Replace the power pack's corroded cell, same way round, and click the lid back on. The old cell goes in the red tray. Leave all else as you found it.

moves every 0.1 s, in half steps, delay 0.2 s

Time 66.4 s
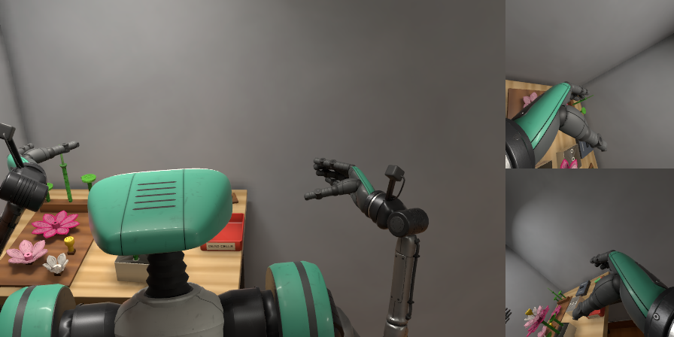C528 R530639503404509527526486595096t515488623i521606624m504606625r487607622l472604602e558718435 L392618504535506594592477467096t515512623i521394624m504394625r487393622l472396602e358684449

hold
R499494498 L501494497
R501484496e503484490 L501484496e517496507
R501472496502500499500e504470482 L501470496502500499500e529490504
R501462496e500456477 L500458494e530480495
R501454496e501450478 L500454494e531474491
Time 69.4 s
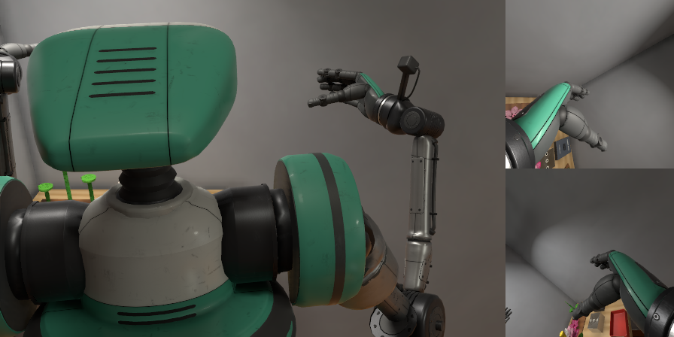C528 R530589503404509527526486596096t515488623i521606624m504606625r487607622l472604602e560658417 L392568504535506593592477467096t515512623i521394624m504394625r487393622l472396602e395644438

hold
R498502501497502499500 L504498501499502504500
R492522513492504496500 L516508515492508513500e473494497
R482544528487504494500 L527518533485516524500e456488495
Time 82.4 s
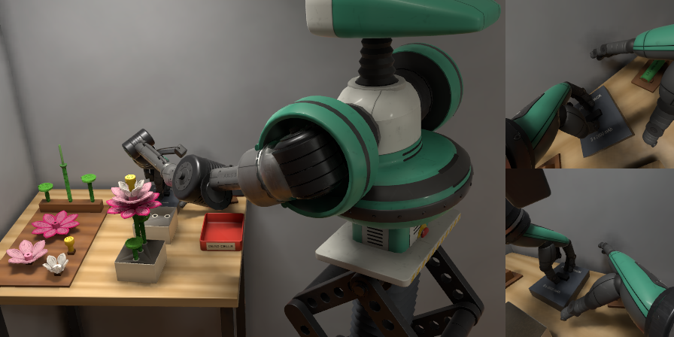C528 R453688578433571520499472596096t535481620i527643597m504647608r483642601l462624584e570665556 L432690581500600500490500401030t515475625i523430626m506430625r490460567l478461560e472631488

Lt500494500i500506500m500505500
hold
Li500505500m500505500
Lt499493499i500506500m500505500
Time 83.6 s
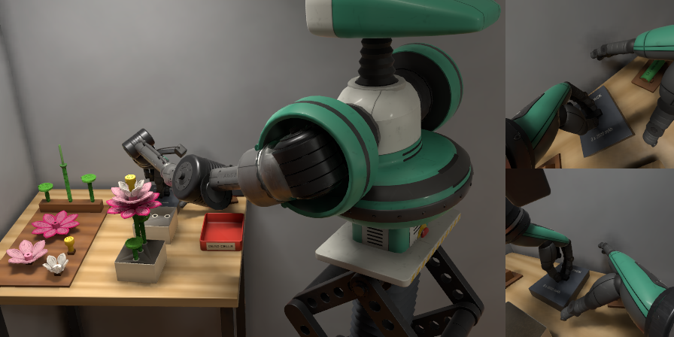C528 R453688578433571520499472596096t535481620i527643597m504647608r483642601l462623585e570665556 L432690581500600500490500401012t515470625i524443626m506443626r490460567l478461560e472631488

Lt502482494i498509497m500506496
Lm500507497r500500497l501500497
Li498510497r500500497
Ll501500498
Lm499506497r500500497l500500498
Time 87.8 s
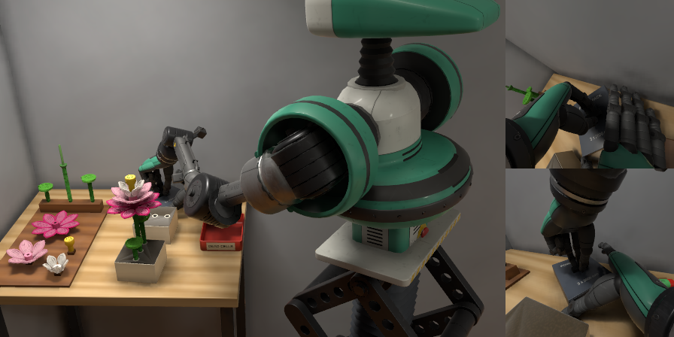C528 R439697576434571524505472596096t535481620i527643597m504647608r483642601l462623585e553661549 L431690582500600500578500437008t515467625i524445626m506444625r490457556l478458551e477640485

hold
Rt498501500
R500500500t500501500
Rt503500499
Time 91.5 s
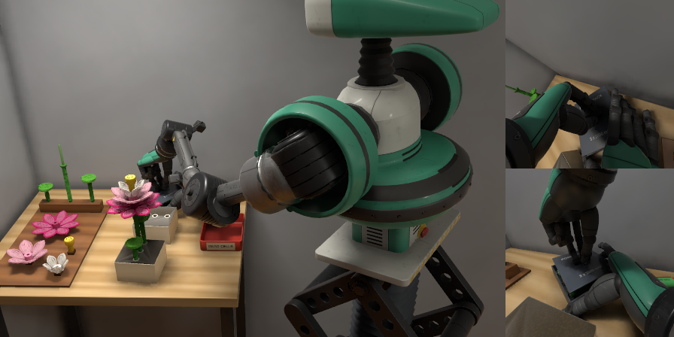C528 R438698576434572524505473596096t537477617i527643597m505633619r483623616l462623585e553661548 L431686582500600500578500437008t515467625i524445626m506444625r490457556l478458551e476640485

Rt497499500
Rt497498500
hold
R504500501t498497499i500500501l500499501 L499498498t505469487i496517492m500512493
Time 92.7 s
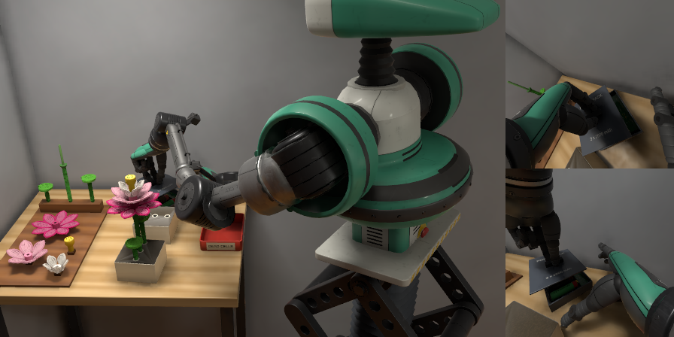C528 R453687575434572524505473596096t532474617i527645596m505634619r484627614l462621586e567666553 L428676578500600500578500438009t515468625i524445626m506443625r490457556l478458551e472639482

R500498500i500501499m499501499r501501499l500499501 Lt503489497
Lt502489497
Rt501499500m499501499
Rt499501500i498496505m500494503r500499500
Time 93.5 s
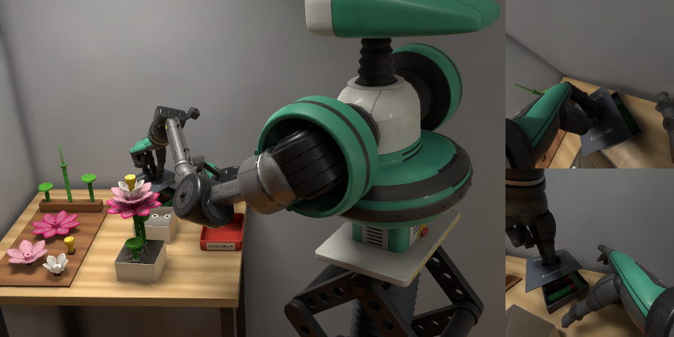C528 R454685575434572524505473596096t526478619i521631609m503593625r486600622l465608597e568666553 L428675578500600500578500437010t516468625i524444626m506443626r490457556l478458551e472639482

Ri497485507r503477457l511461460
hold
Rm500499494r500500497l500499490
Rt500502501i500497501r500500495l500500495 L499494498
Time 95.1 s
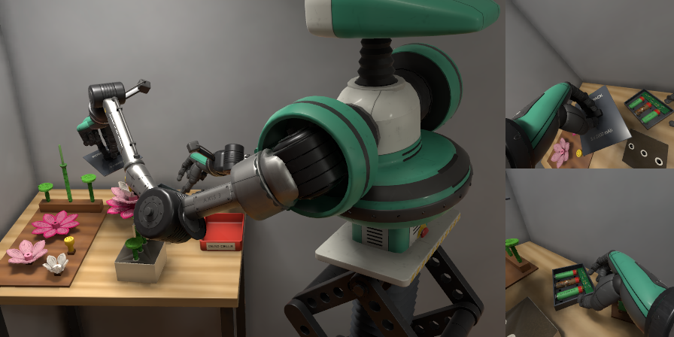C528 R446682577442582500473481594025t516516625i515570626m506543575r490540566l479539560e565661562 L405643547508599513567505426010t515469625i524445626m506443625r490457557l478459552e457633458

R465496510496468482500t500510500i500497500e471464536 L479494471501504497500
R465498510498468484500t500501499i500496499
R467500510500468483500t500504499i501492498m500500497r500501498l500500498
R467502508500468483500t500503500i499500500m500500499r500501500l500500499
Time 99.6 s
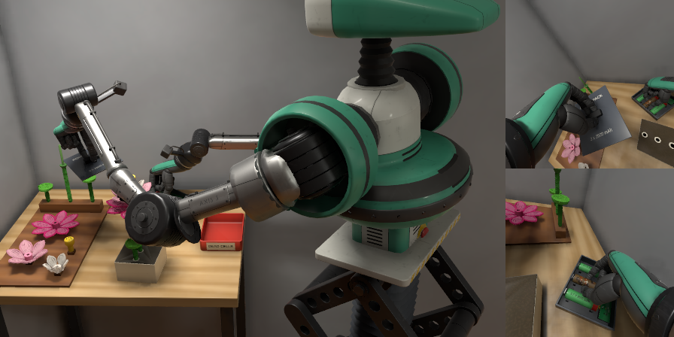C528 R430696579479595475422500563006t515531624i516560625m507544569r491540561l479539555e544644568 L399641540510598514565504424010t515468625i524444626m506443626r490457557l478459552e455632454

R500490500t500505499i500497500m500500497r499501498
R500480500i500496499
R500462500r499502499l500501500
R505446496t500506499i501494498
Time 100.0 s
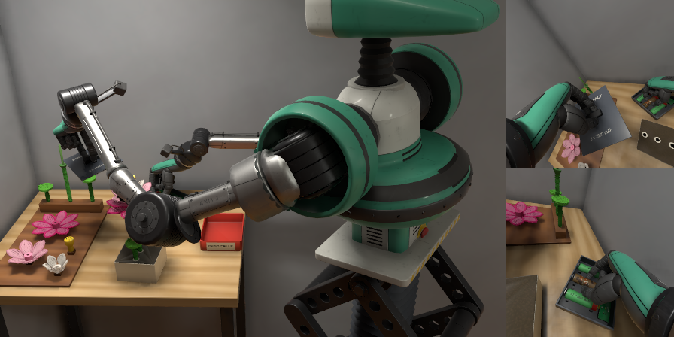C528 R430695579479595475422500563006t515532624i516560625m507544566r490541559l479540553e544644569 L399641540510598514565504424010t515468625i524444626m506443626r490457557l478459552e455632454

R522436484500506500500m500500501r500501500e521500522
R538436469499514498500t500504499i500497499m500501500r500500499
R554444455497518499500t500500501i500501502m499500509r500498507l500498506
R565454445498520501500t500501501
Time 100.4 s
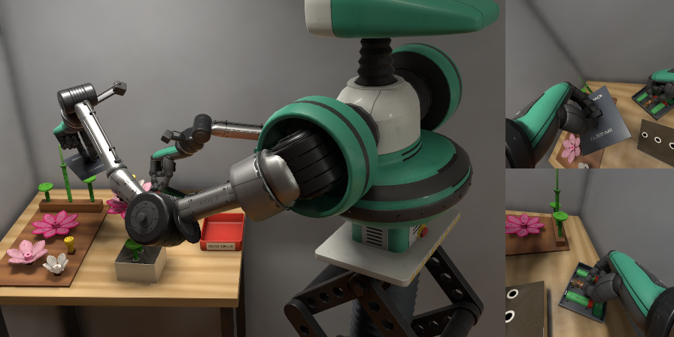C528 R434682576478595477426499567000t515537623i517555623m507544566r490542559l479541553e548645573 L399641540510598514565504424010t515468625i524444626m506443626r490457557l478459552e455632454

R572466440500520500500i500501502
R575478437499520498500t500503500i500496500m500500502
R570488441499518496500t500504500i500495500r500500501e534524494
R541496466499510498500i501495499
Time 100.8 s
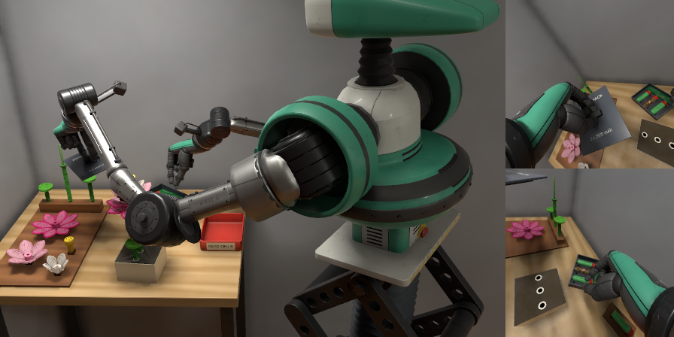C528 R449673564474594480437499578000t515539624i516556626m506544574r490540565l478539559e558652572 L399641540510598514565504424010t515468625i524444626m506443626r490457557l478459552e455632454

R513502489t500503500
Rt500503499i501494498
Rt500504498m500500498r500501498l501500498
Rm500500497r500500497
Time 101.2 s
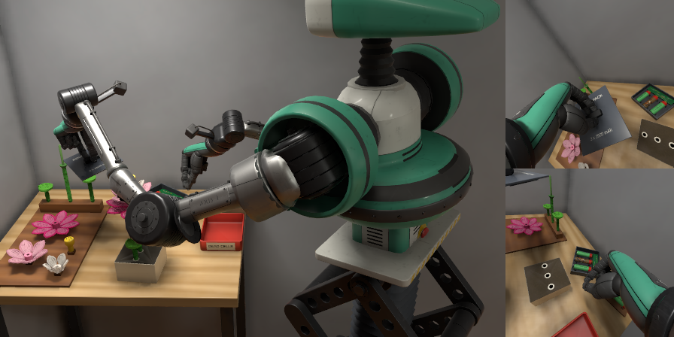C528 R454673559473594481441499581000t515540624i517552626m506544574r490540566l478539559e561653572 L399641540510598514565504424010t515468625i524444626m506443626r490457557l478459552e455632454

R498498501t500504499r500500498
R484500514500496500500t500501499i500499499
R463504533500490500500t500495500i499506500m500500501r500500501l500500501
R443512548500484500500t500491500i498512500m500500503r500500502l500500502
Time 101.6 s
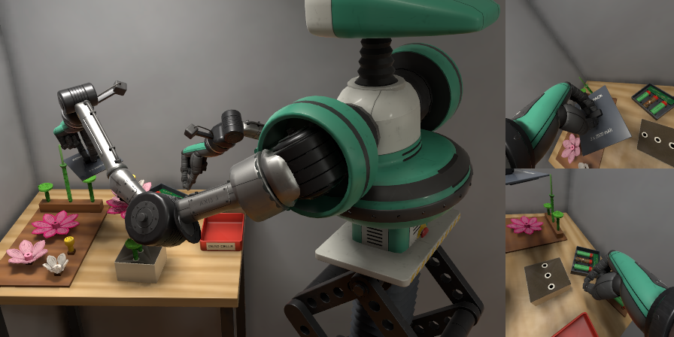C528 R452673561474595481440499580000t515540624i517551625m506544571r490540564l479539557e560653572 L399641540510598514565504424010t515468625i524444626m506443626r490457557l478459552e455632454

R429518557500480500500i499511500m500500502
R426526561500480500500m500500502
R430534559501480502500t500497500r500500501
R446540545499482503500
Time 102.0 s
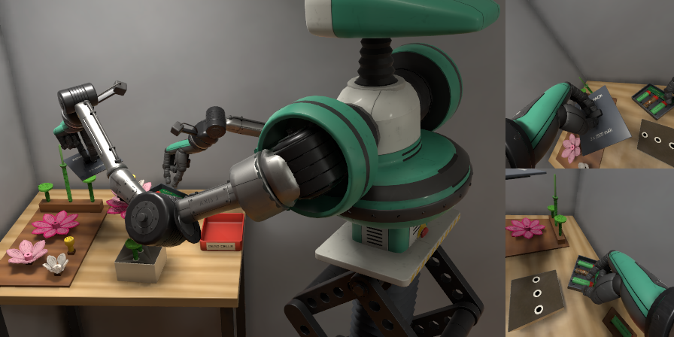C528 R438677572478595477429500571006t515532624i516562625m506544574r490540566l479539559e551647573 L399641540510598514565504424010t515468625i524444626m506443626r490457557l478459552e455632454

R466540529501488502500
R484526514501494502500
hold
R500500500
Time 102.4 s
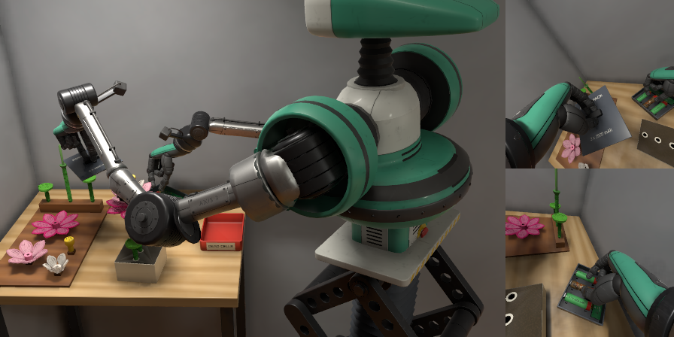C528 R430685579480595474423501563008t515530624i516563625m506544575r490540566l479539559e544643571 L399641540510598514565504424010t515468625i524444626m506443626r490457557l478459552e455632454

hold
hold
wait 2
R500518500
R500536500
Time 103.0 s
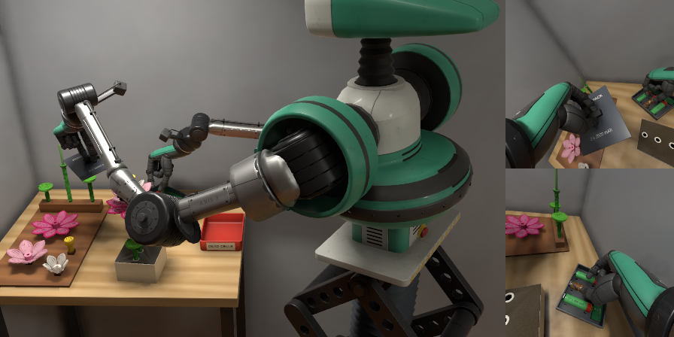C528 R430685579479594475423500563008t515530624i516563625m506544575r490540566l479539559e544643571 L399641540510598514565504424010t515468625i524444626m506443626r490457557l478459552e455632454

R499538498
R500528500
R500520500
R500516500
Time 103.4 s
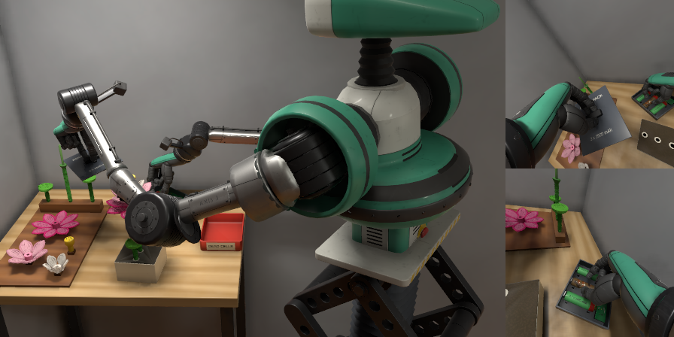C528 R430693579480595475423500563008t515530624i516563625m506544575r490540566l479539559e544644569 L399641540510598514565504424010t515468625i524444626m506443626r490457557l478459552e455632454

R500516500
R500516500
R500510500
Rt500501500i499503501
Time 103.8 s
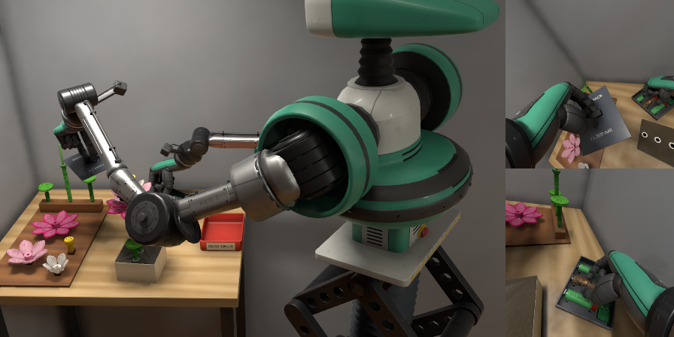C528 R430696579479594475423500563008t515530624i516561625m506544575r490540566l479539559e544645568 L399641540510598514565504424010t515468625i524444626m506443626r490457557l478459552e455632454

Rt500503499i499500500m500500499
Rt500507499i500496499m500500497r500501498l500500499
Rt501510498i501493498r500500497l501500497
Ri501493498m500500497
Rt501512497i501492498m500500497r500500497
Ri501492497m500500497r500500497l501500497
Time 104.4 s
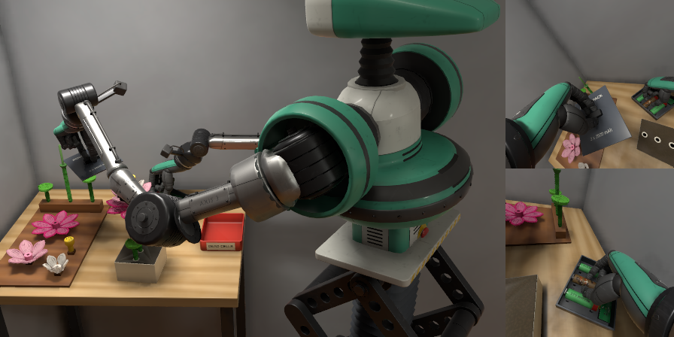C528 R430696579479594475423500563006t515531624i516560624m506544572r490540564l479539557e544645568 L399641540510598514565504424010t515468625i524444626m506443626r490457557l478459552e455632454

Rm500500497
Rm500500497r500500497
Rm500500497r500500497l500500498
hold
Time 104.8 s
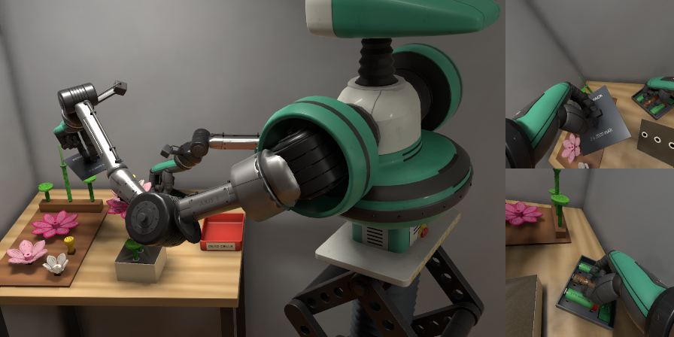C528 R430696579479594475423500563005t515531624i516560624m506544568r490540561l479539554e544645568 L399641540510598514565504424010t515468625i524444626m506443626r490457557l478459552e455632454

Rm500500497r500501497l500501498
R501498502
R501492502e501494508
R500488500t500509497i501494498m500501498r499501499l500501499
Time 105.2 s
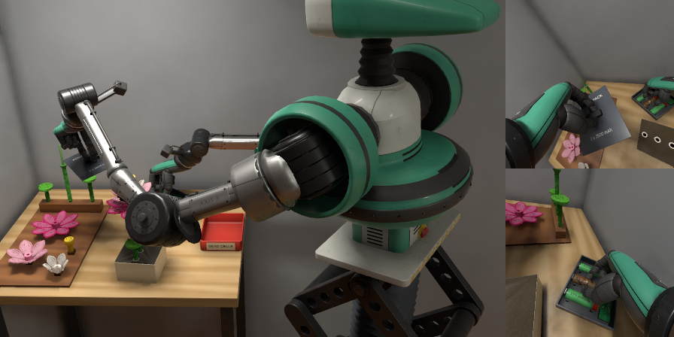C528 R430696579479594475423500563005t515532624i516560624m506544565r490541557l479540552e544645568 L399641540510598514565504424010t515468625i524444626m506443626r490457557l478459552e455632454

R500482500
R499476498
R501470497t501510497i501491497r500502499l500501500
R507458495500502500500
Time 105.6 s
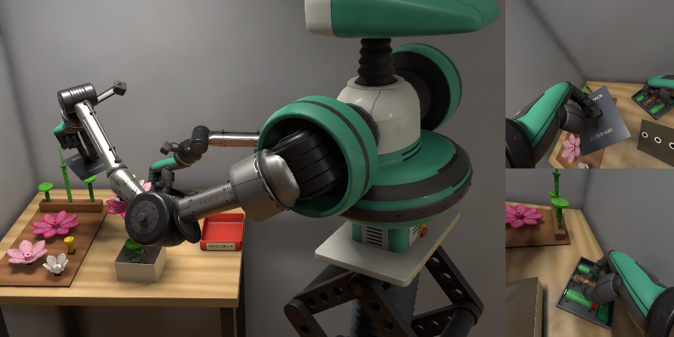C528 R430693579479594475423500563005t514533624i516561624m506545563r490541557l479541551e544644570 L399641540510598514565504424010t515468625i524444626m506443626r490457557l478459552e455632454

R515448488500506500500
R536440470500512500500
R558438454500518500500t502511497i502489497
R573450442500520500500e548528510
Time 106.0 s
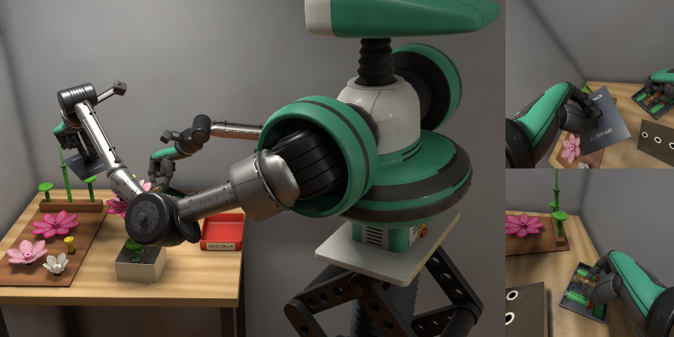C528 R433682576478594476426500567005t514533624i516561624m506545563r490543556l478542551e548645572 L399641540510598514565504424010t515468625i524444626m506443626r490457557l478459552e455632454

R579464435499522498500e546528503
R584478432499522498500e542530493
R585488429499522498500e540532488
R585500429499520498500e538532482
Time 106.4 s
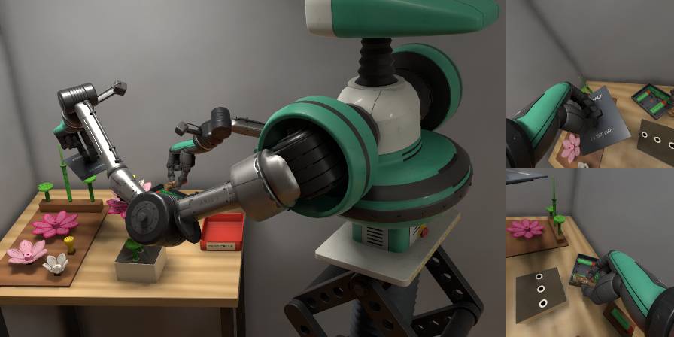C528 R450673563473594480438499579005t515533624i516561625m506545563r490543556l478542551e559652573 L399641540510598514565504424010t515468625i524444626m506443626r490457557l478459552e455632454

R585508429499520498500e536532476
R583520430499522498500e537532472
R578532434499522498500e536530470
R562540448499518498500
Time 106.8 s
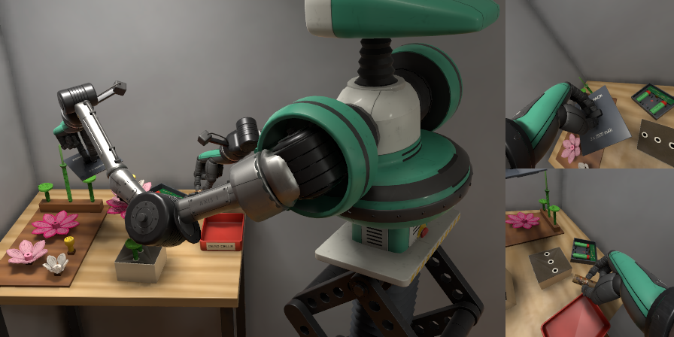C528 R468675548470594485452499588005t515533624i516560625m506545563r490543556l478542551e567659568 L399641540510598514565504424010t515468625i524444626m506443626r490457557l478459552e455632454

R543540465499514498500
R521526482
R508510493499502498500
hold
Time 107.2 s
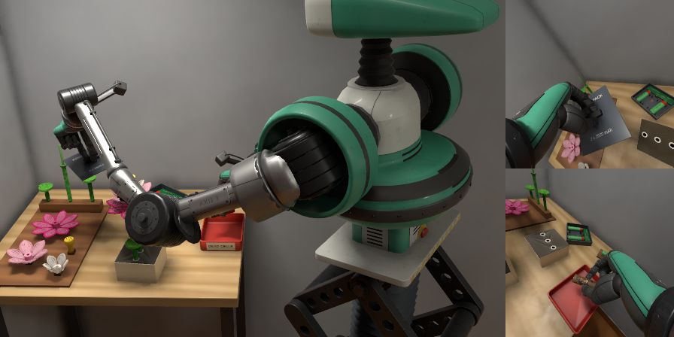C528 R478682540469594488461499592005t515533624i516560625m506545563r490543556l478542551e573663564 L399641540510598514565504424010t515468625i524444626m506443626r490457557l478459552e455632454

hold
hold
R499516498
R499534498
R500544500
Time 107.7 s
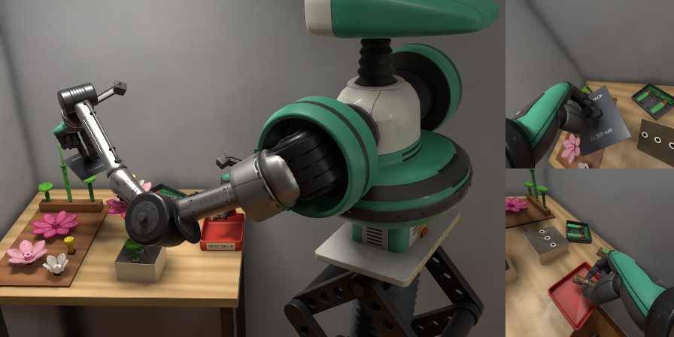C528 R478682540470595488461500592005t515533624i516560625m506545563r490543556l478542551e574663563 L399641540510598514565504424010t515468625i524444626m506443626r490457557l478459552e455632454

R500544500
R501534497
R501522497
R500518500e501498504
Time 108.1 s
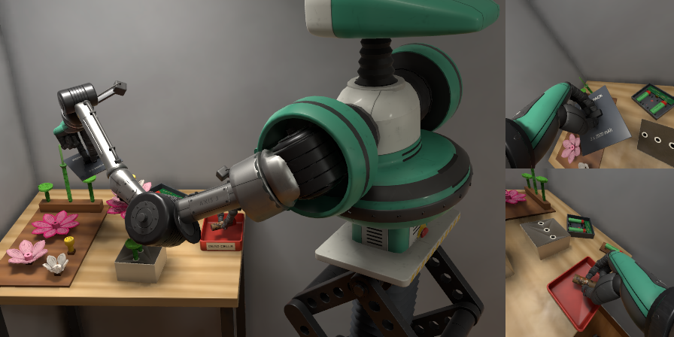C528 R478692540470595488461500592005t515533624i516560625m506545563r490543556l478542551e576664562 L399641540510598514565504424010t515468625i524444626m506443626r490457557l478459552e455632454

R500516500
hold
hold
hold
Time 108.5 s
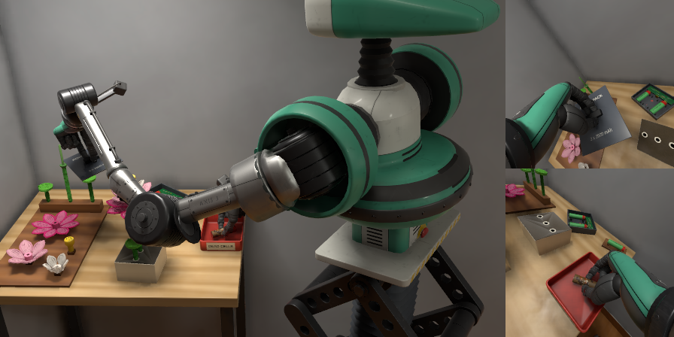C528 R478696539470595488461500592005t515533624i516560625m506545563r490543556l478542551e577664563 L399641540510598514565504424010t515468625i524444626m506443626r490457557l478459552e455632454

Rt501508498i501492498
R500500500t500503499i500497499
Rt500499500i500501500
Rt500499500i500501500
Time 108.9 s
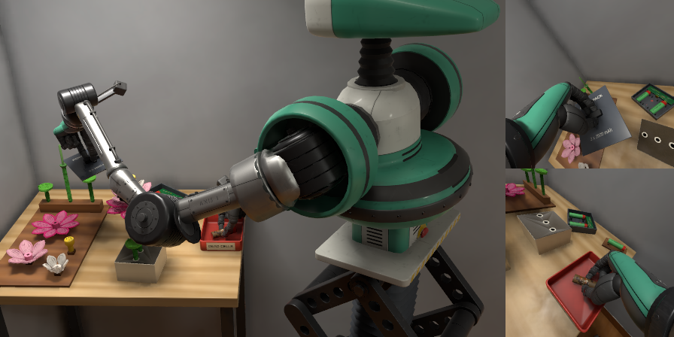C528 R478696539470595488461500592005t515533624i516561625m506545563r490543556l478542551e577664563 L399641540510598514565504424010t515468625i524444626m506443626r490457557l478459552e455632454

Rt500498500i500502500
Rt500498500i500502500
Rt500496500i500504500
Rt500496500i500503500m500500502r500499501l500499501
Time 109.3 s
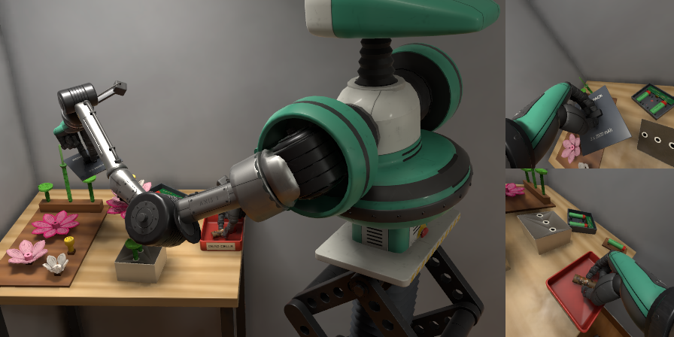C528 R478696539470595488461500592009t515530624i516563625m506545563r490543556l478542551e577664563 L399641540510598514565504424010t515468625i524444626m506443626r490457557l478459552e455632454

Ri499503500m500499505r500499502l500500503
Rt500498500m500498507r500498506l500499503
Ri499502500m500498505r500499504l501498506
Rm500498504r500497504
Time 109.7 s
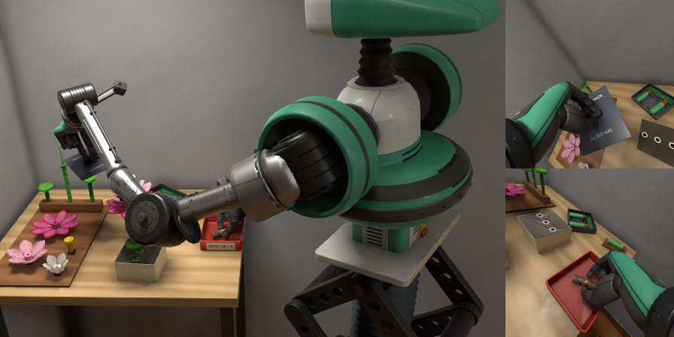C528 R478696539470595488461500592014t515527624i515567625m506544567r490542558l478541553e577664562 L399641540510598514565504424010t515468625i524444626m506443626r490457557l478459552e455632454

Rm500499503r500498503l500500503
Rm500500502r500499503l500500502
R500496500m500500502r500500502l500500502
R502476499m500501502
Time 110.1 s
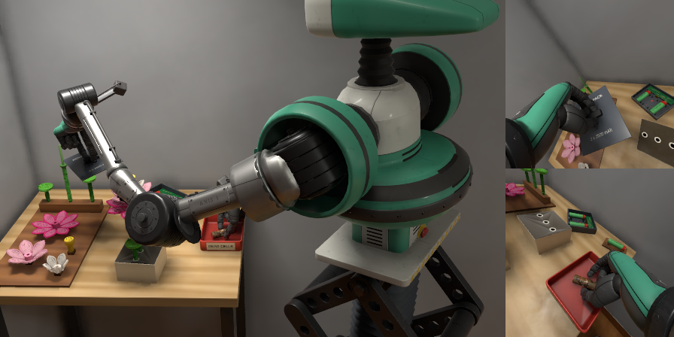C528 R478696539470595488461500592014t515526624i515569625m507542571r490539563l478540558e577664562 L399641540510598514565504424010t515468625i524444626m506443626r490457557l478459552e455632454

R501452502r500501501
R501440515500502500500r500501501
R501440532499504498500m500501501r500501501 Lt501490497i499505498m500504498
R503450563499508498500e496484529
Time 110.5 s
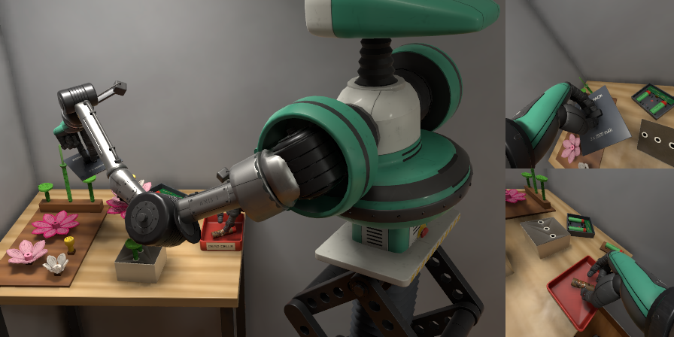C528 R478687541470595488462500592015t515526624i515569625m507543573r490540565l478539560e575663563 L399641540510598514565504424010t515468625i524444626m506443626r490457557l478459552e455632454

R505464590500512500500r500500501e507480538
R503478603500516500500e515480537
R504490607501516497500
R504500607501514497500
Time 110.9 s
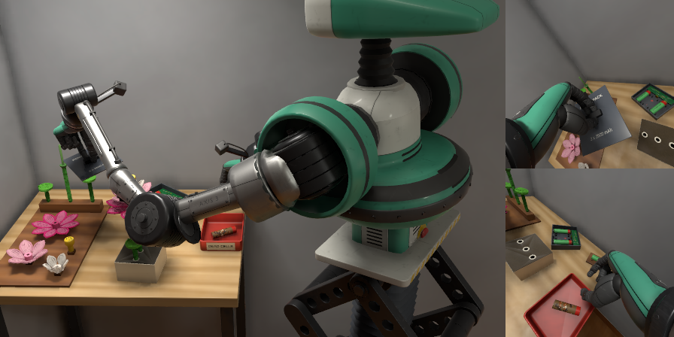C528 R479679558470595490470500595015t515526624i515569625m507543574r490540566l478539560e576660570 L399641540510598514565504424010t515468625i524444626m506443625r490457557l478459552e455632454

R504510600502514499500
R505520583500512500500
R503524561500508500500
R503516531
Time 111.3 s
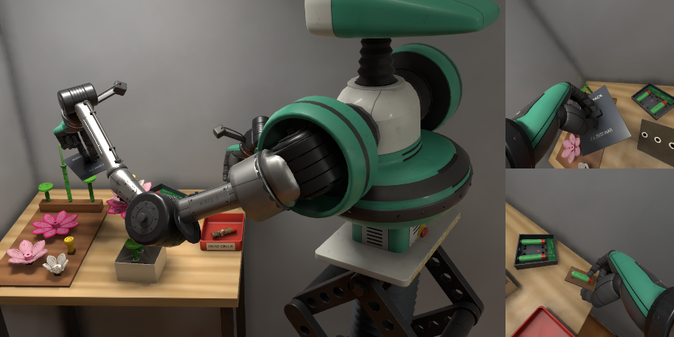C528 R479681580470595493480501598015t515526624i515569625m507543574r490540566l478539560e581657575 L399641540510598514565504424010t515468625i524444626m506443625r490457557l478459552e455632454

hold
hold
hold
R500500500
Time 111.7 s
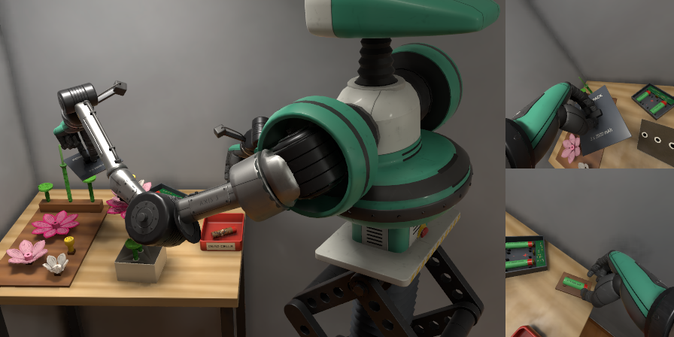C528 R480683584470595494481500598015t515526624i515569625m507543574r490540566l478539560e582657576 L399641540510598514565504424010t515468625i524444626m506443625r490457557l478459552e455632454

hold
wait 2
R489514500500496500500
R479528501500492500500
R475534502502492499500e490498502
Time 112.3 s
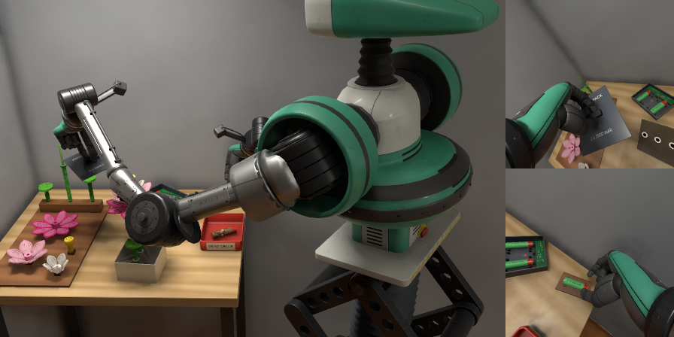C528 R479684584470595494481500598015t515526624i515569625m507543574r490540566l478539560e581657575 L399641540510598514565504424010t515468625i524444626m506443625r490457557l478459552e455632454

R477532502503492501500
R485526501501494502500
R496520499
R500518500
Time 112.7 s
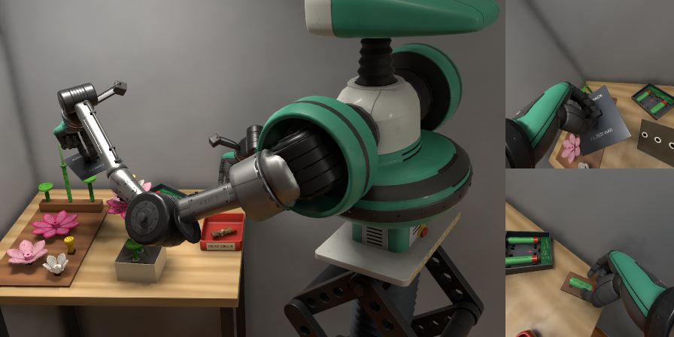C528 R474691584470595493475499597015t515526624i515569625m507543574r490540566l478539560e580657575 L399641540510598514565504424010t515468625i524444626m506443625r490457557l478459552e455632454

R500516500
R500508500
R500502500
hold
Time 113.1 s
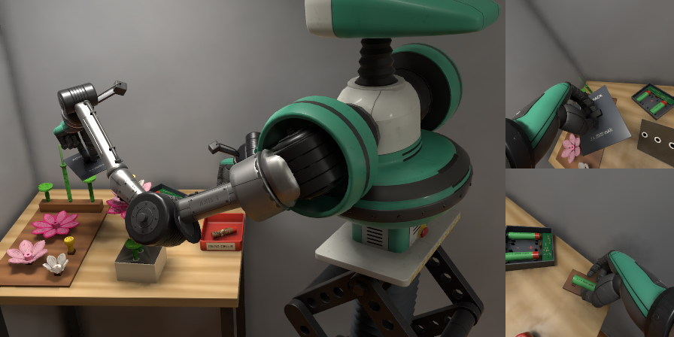C528 R474695584470595492474500597015t515526624i515569625m507543574r490540566l478539560e580657574 L399641540510598514565504424010t515468625i524444626m506443625r490457557l478459552e455632454

hold
Rt500501500i500498500
Rt500504500i500496500
hold
Ri500496500
Rt500503500i500496500
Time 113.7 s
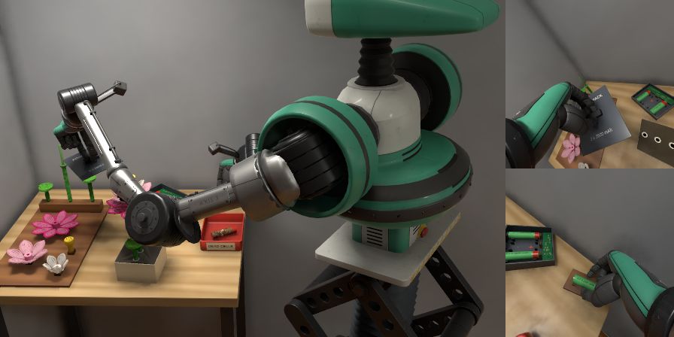C528 R474695584470595492474500597011t515529624i515566625m507543574r490540566l478539560e580657574 L399641540510598514565504424010t515468625i524444626m506443625r490457557l478459552e455632454

Ri500496500
Rt500503500i500496500
Rt500498500i500496500
Rt500501500i500498500
